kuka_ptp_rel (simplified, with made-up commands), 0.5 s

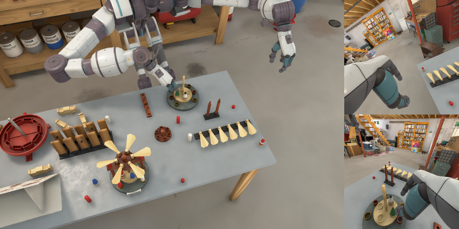R joints 109 61 -71 137 57 -64 83, 613 -76 155, 0 45 -90, 100 8 4, 22, tips 22 29 153, 23 87 155, 9 55 89. L joints 126 59 -64 90 74 -81 31, 843 387 337, 3 -7 -100, -100 0 -3, 36, tips 21 -17 153, 22 -91 154, 8 -54 93. Torso joints 325. Base. Camera 1475 -479 1299, -50 23 -83, 42 91 0

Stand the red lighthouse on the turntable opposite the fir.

R: PTP_REL {A1 12.47, A2 0.47, A3 1.55, A4 -5.69, A5 10.85, A6 -15.51, A7 -15.58}
R: GRIP(22.2)
R: SET_middle({middle_x 0.0, middle_y -0.7, middle_z 2.3})
L: PTP_REL {A1 -5.36, A2 -9.14, A3 -2.71, A4 -9.48, A5 -5.51, A6 9.37, A7 1.54}
L: GRIP(27.9)
L: SET_thumb({thumb_x 0.4, thumb_y -3.2, thumb_z 0.2})
L: SET_index({index_x 0.2, index_y 0.3, index_z 0.0})
L: SET_middle({middle_x 0.0, middle_y -0.9, middle_z -0.1})
SET_torso({t1 -0.9})
